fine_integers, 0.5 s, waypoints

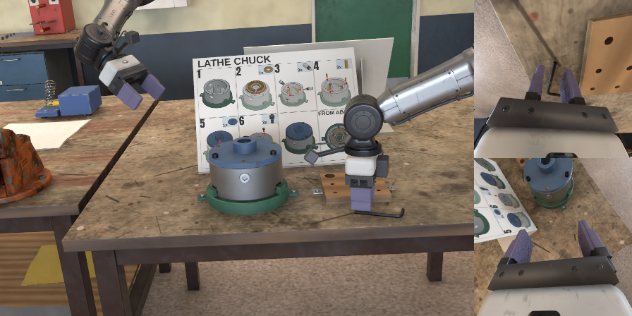R 453 -361 222, -6 74 -67, 100 8 0, 80. L 421 135 32, 0 1 -100, -99 -16 0, 30. Base. Camera 1381 438 499, -80 -49 -34, -50 86 -7
45286,-36055,22241,-16399,-17874,-7341,7998,42077,13543,3168,-23862,20347,22,3048,0,0,0

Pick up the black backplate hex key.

45266,-36081,22270,-16397,-17873,-7342,7998,42087,13559,1271,-23852,20359,14,146,5,4,3
